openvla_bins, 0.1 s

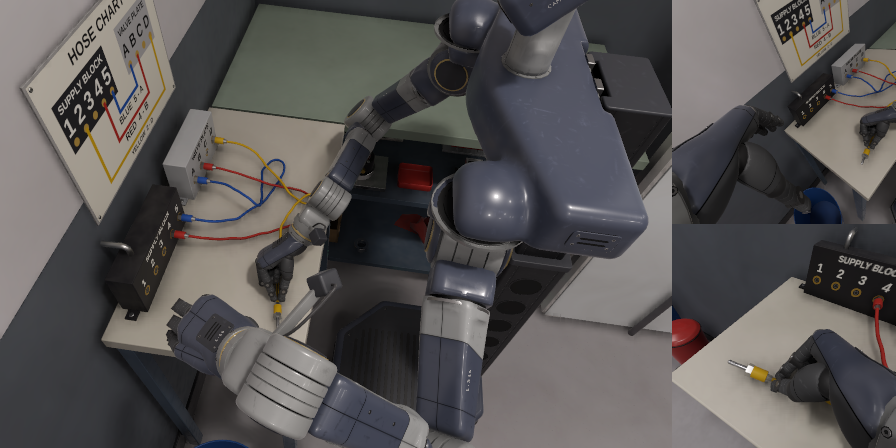R -125 150 1007, 0 93 38, -100 3 -8, 0, tips 17 38 126, 16 53 126, 6 44 68, -10 40 60, -21 39 55. L -136 142 621, -4 37 93, 84 52 -17, 96, tips 15 12 123, 21 -106 124, 4 -106 125, -13 -107 122, -28 -104 102. Base. Camera 909, 5 -61 -79

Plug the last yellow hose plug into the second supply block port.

128 126 124 128 128 128 1 128 128 128 128 128 128 128 128 127 128 128 128 128 128 128 128 128 128 128 128 128 255 128 128 128 128 128 128 128 128 128 128 128 128 128 128 128 128 128 128
